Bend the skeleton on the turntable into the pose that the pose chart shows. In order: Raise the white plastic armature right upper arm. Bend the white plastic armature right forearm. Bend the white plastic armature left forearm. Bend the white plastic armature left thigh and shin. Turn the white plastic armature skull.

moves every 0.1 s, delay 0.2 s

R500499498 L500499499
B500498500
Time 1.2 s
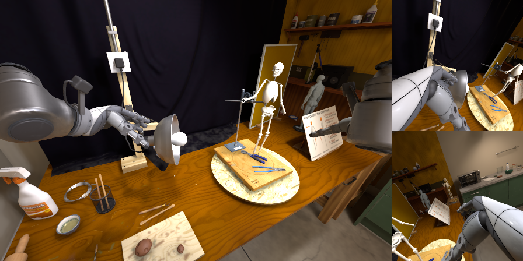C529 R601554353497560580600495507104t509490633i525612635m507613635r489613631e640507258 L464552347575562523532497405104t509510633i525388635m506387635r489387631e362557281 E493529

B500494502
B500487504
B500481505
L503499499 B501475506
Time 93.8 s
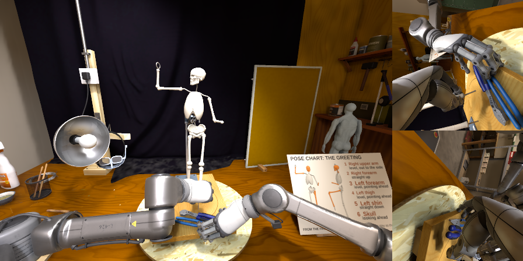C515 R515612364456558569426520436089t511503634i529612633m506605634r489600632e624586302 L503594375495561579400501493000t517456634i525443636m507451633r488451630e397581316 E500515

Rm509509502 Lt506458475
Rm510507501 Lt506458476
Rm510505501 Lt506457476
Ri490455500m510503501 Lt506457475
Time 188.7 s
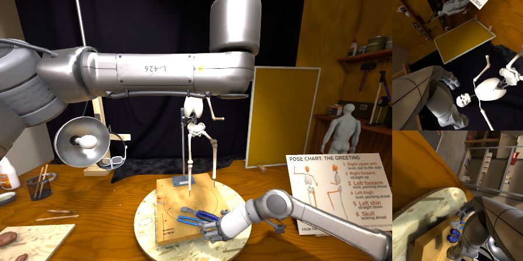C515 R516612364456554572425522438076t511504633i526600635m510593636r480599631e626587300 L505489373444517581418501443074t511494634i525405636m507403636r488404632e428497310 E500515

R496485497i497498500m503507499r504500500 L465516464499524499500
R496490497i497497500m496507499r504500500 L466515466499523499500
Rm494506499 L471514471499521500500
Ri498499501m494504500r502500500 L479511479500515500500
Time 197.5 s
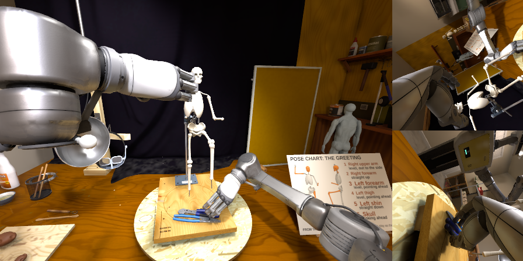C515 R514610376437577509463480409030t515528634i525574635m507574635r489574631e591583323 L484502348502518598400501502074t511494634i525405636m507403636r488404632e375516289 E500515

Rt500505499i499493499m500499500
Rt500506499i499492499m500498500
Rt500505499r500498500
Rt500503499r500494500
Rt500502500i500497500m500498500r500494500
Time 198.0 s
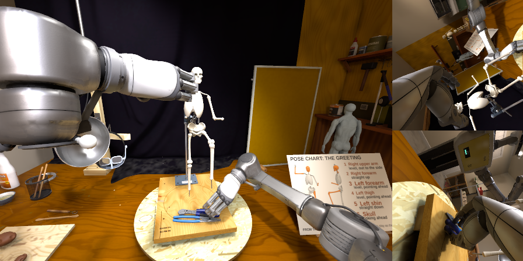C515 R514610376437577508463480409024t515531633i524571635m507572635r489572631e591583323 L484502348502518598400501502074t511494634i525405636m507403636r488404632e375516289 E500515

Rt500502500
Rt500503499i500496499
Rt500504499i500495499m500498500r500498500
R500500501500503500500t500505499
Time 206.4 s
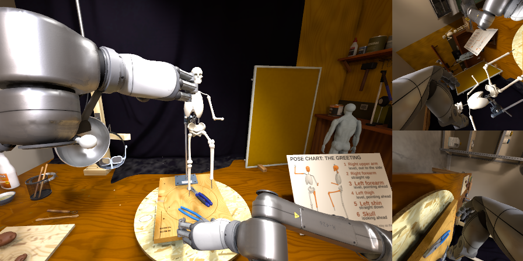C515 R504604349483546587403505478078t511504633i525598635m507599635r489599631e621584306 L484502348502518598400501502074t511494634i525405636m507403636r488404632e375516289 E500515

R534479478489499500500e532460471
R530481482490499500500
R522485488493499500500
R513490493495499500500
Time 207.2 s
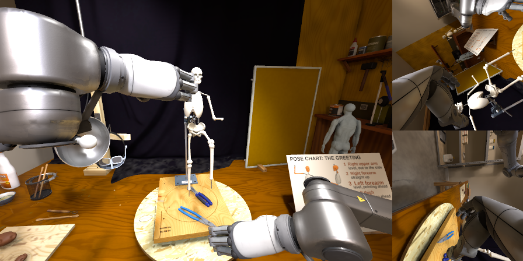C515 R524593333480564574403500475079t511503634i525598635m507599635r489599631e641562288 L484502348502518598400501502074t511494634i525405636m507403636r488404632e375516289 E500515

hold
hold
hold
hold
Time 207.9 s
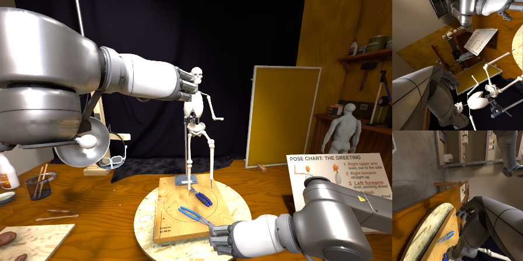C515 R524593333480564574403500475079t511503634i525598635m507599635r489599631e641562288 L484502348502518598400501502074t511494634i525405636m507403636r488404632e375516289 E500515

done
